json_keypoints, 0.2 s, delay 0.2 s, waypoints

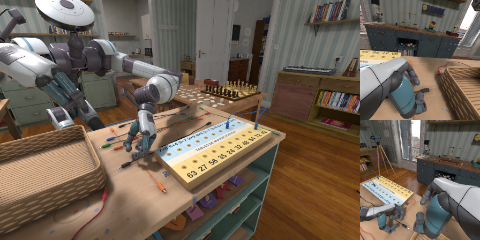R 762 -306 243, 0 48 -88, 100 -1 0, 11, tips 24 36 133, 26 81 135, 8 54 93. L 777 -187 29, -15 -63 -77, -98 20 2, 11, tips 24 -36 133, 26 -80 135, 9 -54 92. Camera 1193 -467 372, -53 74 -41, 82 58 -2
{"right": {"points": [761.7, -364.0, 347.9, 746.5, -306.1, 242.8, 777.6, -306.3, 242.8], "thumb": [24.3, 36.1, 133.2], "index": [26.2, 80.7, 134.9], "middle": [8.4, 54.4, 93.1]}, "left": {"points": [794.1, -112.0, 121.1, 761.3, -184.0, 29.6, 791.9, -190.3, 28.8], "thumb": [24.0, -35.7, 133.1], "index": [25.9, -80.5, 135.2], "middle": [8.9, -54.4, 92.4]}}

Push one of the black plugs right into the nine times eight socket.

{"right": {"points": [761.8, -365.0, 347.4, 746.7, -307.0, 242.3, 777.7, -307.1, 242.3], "thumb": [23.7, 35.7, 133.6], "index": [26.4, 80.3, 134.6], "middle": [8.4, 54.4, 93.2]}, "left": {"points": [799.4, -137.8, 100.9, 765.8, -209.2, 9.1, 797.0, -215.9, 8.4], "thumb": [23.9, -35.1, 133.3], "index": [25.9, -80.3, 135.2], "middle": [8.9, -54.4, 92.6]}}
